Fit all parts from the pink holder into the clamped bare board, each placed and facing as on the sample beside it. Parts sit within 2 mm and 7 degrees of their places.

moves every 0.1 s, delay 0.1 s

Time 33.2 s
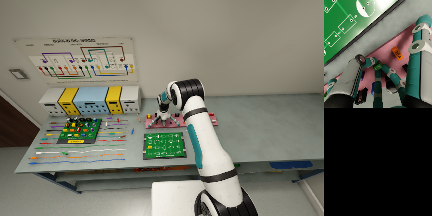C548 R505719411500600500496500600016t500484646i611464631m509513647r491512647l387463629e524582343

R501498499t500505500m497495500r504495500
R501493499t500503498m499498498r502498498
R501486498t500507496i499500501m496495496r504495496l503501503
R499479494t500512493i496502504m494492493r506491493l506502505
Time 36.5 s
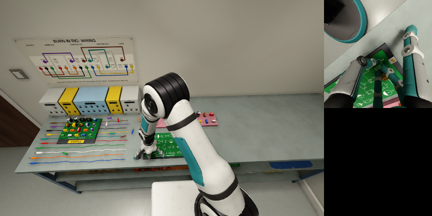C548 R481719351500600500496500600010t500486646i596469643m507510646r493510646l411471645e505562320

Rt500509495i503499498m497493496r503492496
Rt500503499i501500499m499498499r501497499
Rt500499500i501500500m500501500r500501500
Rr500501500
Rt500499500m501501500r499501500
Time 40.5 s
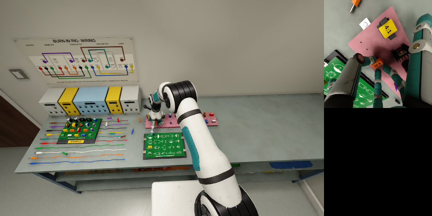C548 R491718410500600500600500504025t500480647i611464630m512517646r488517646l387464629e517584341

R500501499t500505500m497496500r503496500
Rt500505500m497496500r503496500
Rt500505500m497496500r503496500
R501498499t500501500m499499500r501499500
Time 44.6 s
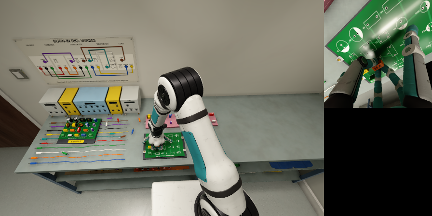C548 R493715361500600500504500400010t500487646i597469642m508511646r492511646l410471645e514559324

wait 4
R501502500500499500500
R501506500m497490494l501500500
R501507499
R501505499
R501504499
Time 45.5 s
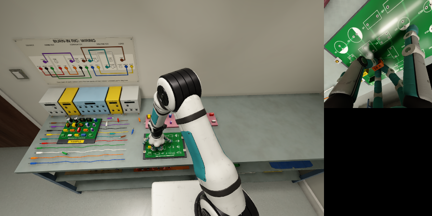C548 R493718361500600500505500400010t500487646i597469642m508511646r492511646l411471645e513561325

R501503500
R501501500
hold
hold
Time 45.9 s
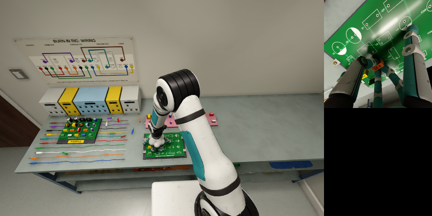C548 R493719361500600500505500400010t500487646i597469642m508511646r492511646l412471645e513562326

hold
Rt500509495i502499499m498492496r502493496
Rt500503499i501500500m499497499r501498499
Rt500499500m500501500r500501500
Ri499500501
R501500499t500499500m501500500r499500500
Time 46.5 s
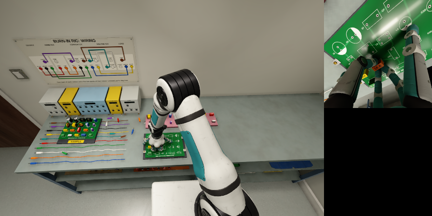C548 R493719361500600500505500400013t500486647i597469642m508512646r492512647l412471645e513562326

Rt500499500m501500500r499500500
Rt500496500i502500499m503502500r497502500l498500499
Rt500493500i506498496m504505500r495505500l491497495
Rt500492500i508497494m505506500r495505500l487496493
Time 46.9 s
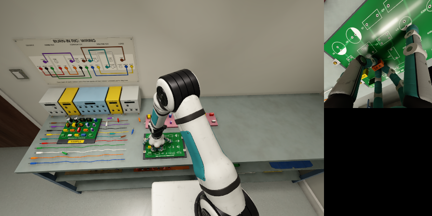C548 R493719361500600500505500400016t500484646i598468642m509513646r491513646l411471645e513562326

Rt500493500m503504500l483495490
R501498499t500495501i509497493r499502501l488496492
R501493499t500498501i511497491m500500501r500500501l488496490
R501486500t500503499i509497492m499498499r501498499l493498494
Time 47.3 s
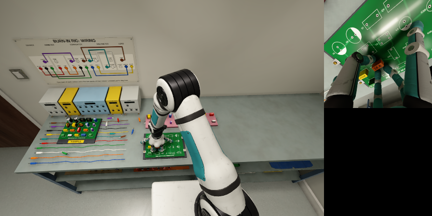C548 R493719361500600500505500400029t500477646i605466636m513518646r487517647l394466635e513562326

R504479503500503500500t500508497i503499497m496495498r504495497l499500499
R509476508500507500500t500501500i503499497m499500500r500499500l497499498
R519481521500515500500t500502499i500500499m499498499r502498499l499500500
R529488535500524500500t500497502i502499498m502502502r498502502l497499498
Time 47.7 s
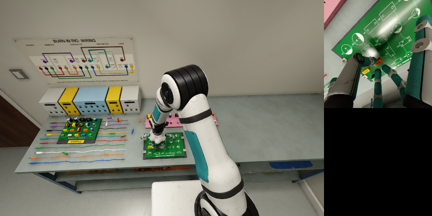C548 R496710364500600500497500400021t500481645i611464631m511515645r489515646l389464630e516557323

R536494546500532500500t500499501m501501501r499502501
R540498550500535500500
R541499551500536500500
R541499551500536499500
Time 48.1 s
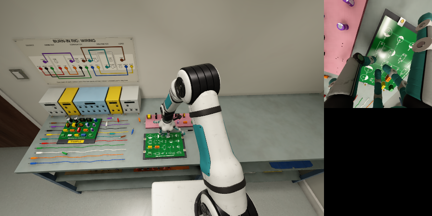C548 R511708384499600500451499413025t500479646i613463629m512516646r488516647l388464630e526559329

R541499551500536499500
R539499548501534500500
R532499539501527500500
R522500527501519499500
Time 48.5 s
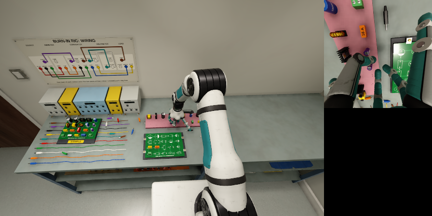C548 R528708406499600500414499450025t500479646i613463629m512516646r488517647l388464630e536568338

R512502514501510499500
R504503504501504500500
R501502500
R500502499
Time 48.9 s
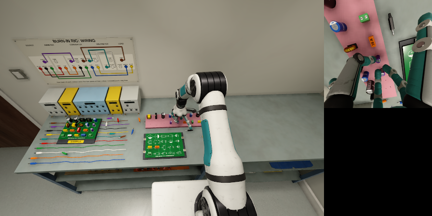C548 R533710411500600500407500462025t500479646i613463629m512516646r488517647l388464630e539573341

hold
hold
hold
R501508498
R501516498
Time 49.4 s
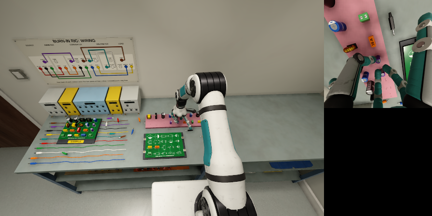C548 R532710412500600500407500462025t500479646i613463629m512516646r488517647l388464630e539573341

R501517499
R501512500t500501500m499499500r501498500
R501507499t500505500m497496500r503496500
R501504499
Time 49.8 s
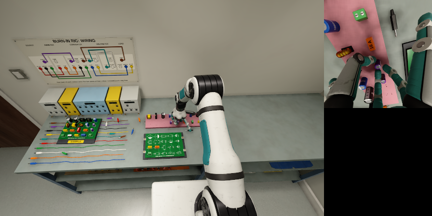C548 R532717411500600500407500462025t500479646i613463629m512516646r488517647l388464630e539578343

Rt500505500m497496500r503496500
Rt500505500m497496500r503495500
Rt500505500m497496500r503495500
R501498499t500500499m498497500r502497500
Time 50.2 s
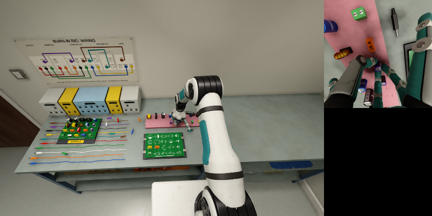C548 R532718411500600500407500462014t500485647i613463629m509512647r491512647l388464630e539579344

R501493499t500504497i499501501m497496497r503496497l500500499
R501485498t500509494i494502505m495493494r505493494l503501502
R501477495500504500500t500513493m494492493r507491493l506502505
R501473489500510500500i494502505l506502505
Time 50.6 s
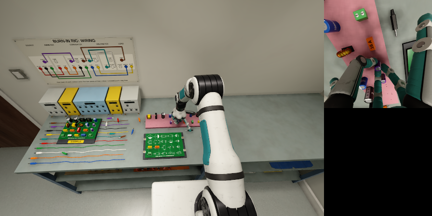C548 R533715411500600500407500462011t500485646i611464630m508510647r492511647l390465632e539576343

R499476474500522500500i494502505r506492494l505501504
R498482460500535500500i494502505l503501502
R498490451499544500500i494502504
R498497447499549500500i494502504l501500501
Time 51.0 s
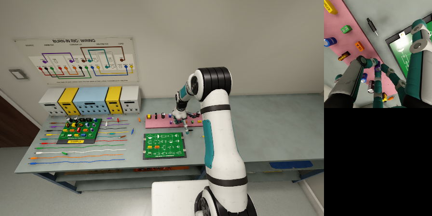C548 R532705398500600501400500502011t500486646i603466637m508510646r492511646l399467640e539561333

R499501446500550500500i494502504l503501502
R499502446500549501500i493502504l504501502
R498506449499546501500i493502504l502501501
R498512453499543500500i494502504l502501501
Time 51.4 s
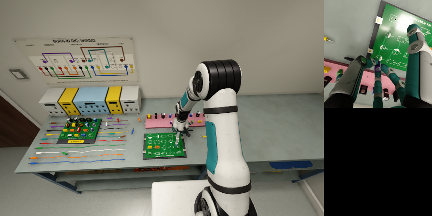C548 R531706378500600501422500563011t500486646i597468641m508510646r492511646l402468641e538554327

R499515465500532500500i494502503l504501502
R500516480500518500500
R501513491499508500500i499501500l504501502
R501509497i499500500l503501502
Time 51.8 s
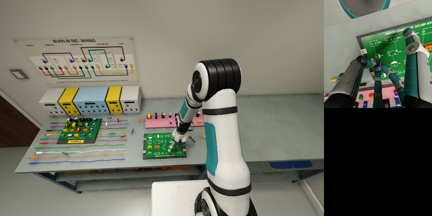C548 R530712363500600501460500592011t500486646i590471645m508510646r492511646l406469643e536554327

R501504499
R501501499
hold
hold
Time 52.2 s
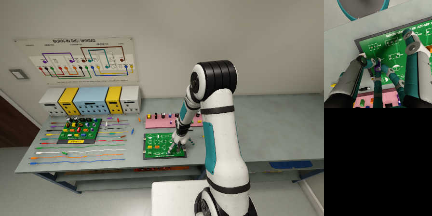C548 R530715363500600500462500592011t500486646i589471645m508510646r492511646l409470645e536556329

R501502499l499500499
R500505499
R500506499
R501506499l501501500
R501505500
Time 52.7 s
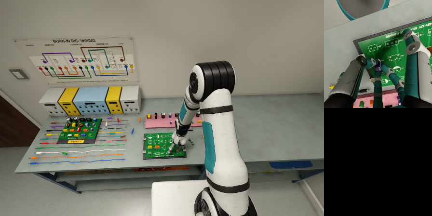C548 R530717362500600500462501592011t500486646i589471645m508510646r492511646l408470644e535558330

R501503500m495493496l503501501
hold
R501503499
hold
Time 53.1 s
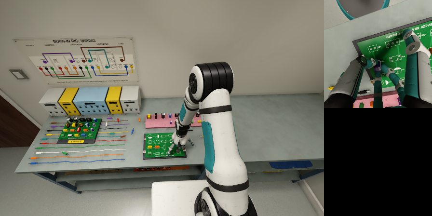C548 R530718363500600500462501592011t500486646i589471645m508511646r492511646l410471645e535559331

R501499499
Rt500508495m496494496r504493496
Rt500503499m499498499r501498499
Rt500499500m500501500r500501500
Rr500501500
Rt500499500m501501500r500501500
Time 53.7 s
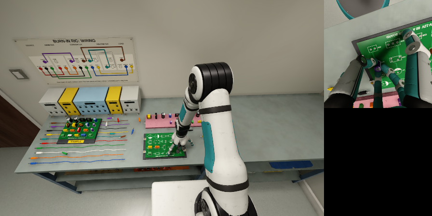C548 R530718363500600500462500592013t500485646i589471645m508511646r492512647l411471645e535559331

Rr499501500
Rt500497500m502502500r498502500
Rt500494500i508498496m503504500r497504500l492497496
Ri513496492m503504500l487496492
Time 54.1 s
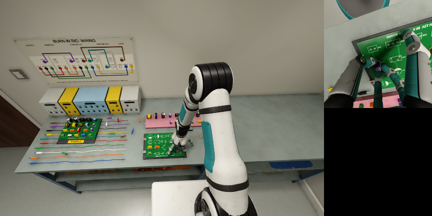C548 R530719363500600500462500592017t500483646i589471645m510513646r490513647l411471645e535559331

Rt500497500i513496492l487496492
R501498499i513496492l487496491
R501493499i509497494r499501500l491497493
R501487500i508498494m500501500l493497495
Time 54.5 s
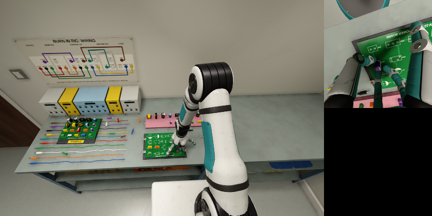C548 R530718362500600500462501592025t500479646i604466636m512516646r488516647l396466636e535559331

R504482503501501501500i507498494l495498496
R509480507500502500500l496499497
R519484519500504500500l497499497
R529491532500507500500l497499498
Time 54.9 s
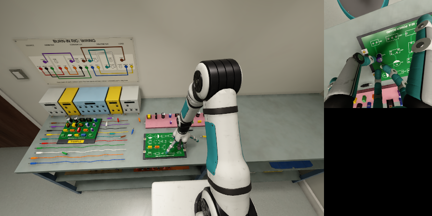C548 R532711365500600500464500593026t500479646i612464630m512517646r488517647l390464631e537554327

R537496541500509500500
R541498545500509500500
R542499547500509500500
R542499547500509500500
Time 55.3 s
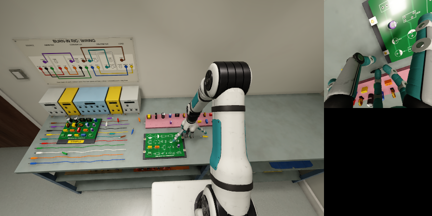C548 R548709384500600500476500597026t500479646i613464629m512517646r488517647l387463629e546558331

R542499546501509500500
R542499545501509499500
R538500542501508499500
R532501536501507500500
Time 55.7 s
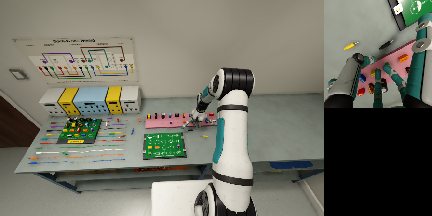C548 R566709404500600500489500599026t500479646i613464629m512517646r488517647l387463629e556568338

R522502524500505500500
R512503512500503499500
R504503504501501499500
hold
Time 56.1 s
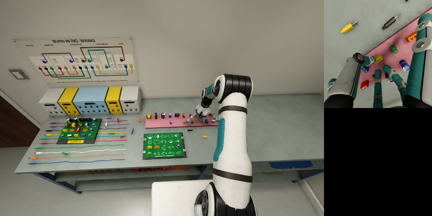C548 R574711413500600499496501600026t500479646i613464629m512517646r488517647l387463629e561576342

hold
hold
R500500499
hold
R499500499
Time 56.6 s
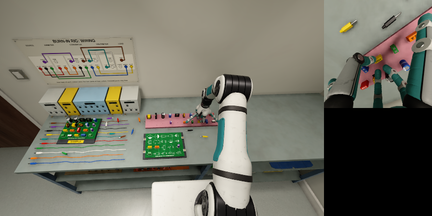C548 R574711414500600500496500600026t500479646i613464629m512517646r488517647l387463629e561577342

hold
R500500499
hold
hold
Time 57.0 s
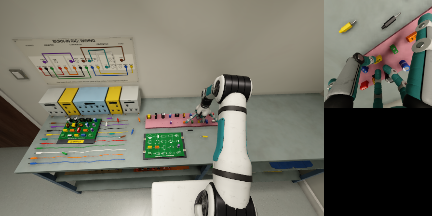C548 R574712414500600500496500600026t500479646i613464629m512517646r488517647l387463629e561577342

R500507499
R500514499
R500515499
R501511499t500501500m499499500r501499500
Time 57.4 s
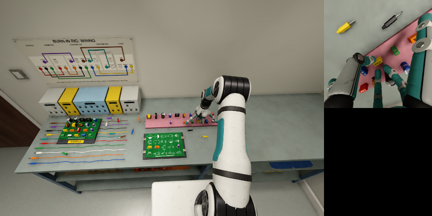C548 R574715414500600500496500600026t500479646i613464629m512517646r488517647l387463629e561579343

R501508499t500505500m498496500r503496500
R500505499
Rt500505500m497496500r503496500
Rt500505500m497496500r503495500
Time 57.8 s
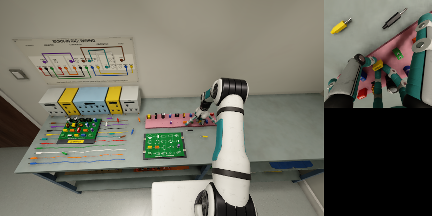C548 R574719414500600500496500600020t500482647i613464629m511514647r489515647l387463629e561582344

Rt500505500m497496500r503496500
R501498499t500505500m497496500r503495500
R501494499t500500499r501499500
R500488498t500505497i499500501m497496497r503496497l501500501
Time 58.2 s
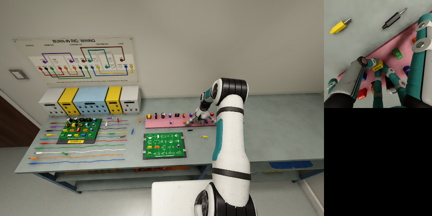C548 R574719414500600500496500600011t500487647i613464629m508511647r492511648l387463629e561582344

R496483496t500509494i494502505m495493495r505493494l504501503
R491481491t500513493m494492494r507491493l506502505
R479485480i494502505m495492494r506491494l506502505
R467492469i494502505l506502505
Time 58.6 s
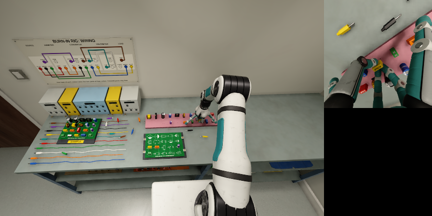C548 R572713412500600500496500600008t500487646i609465633m507510646r493510646l391464632e560576342

R458497460i494502505l506502505
R454499456i494502504l506502505
R452500455i494502504l506502504
R452500455i493502504l506502504
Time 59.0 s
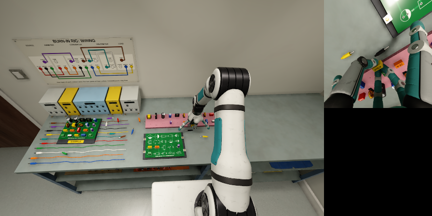C548 R555711396500600501496500600008t500488646i602467638m507510646r493510646l397466637e551565336

R452499454i493502504r505491495
R452499454i493502504l505502503
R452499455i494502503l505502503
R452499455i495502503
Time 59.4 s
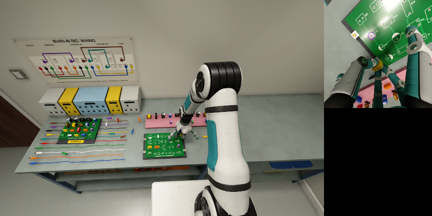C548 R534711377501600501496499600008t500488646i594469643m507510646r493510646l403468641e539557330

R453499455
R456500458
R465502466
R475505476l502500501
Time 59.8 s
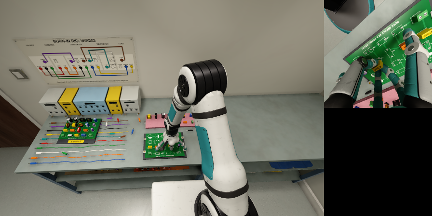C548 R513711358501600501496500600008t500488646i590471645m507510646r493510647l407470644e525553323

R488507487
R496508495
R500507499
R501504500
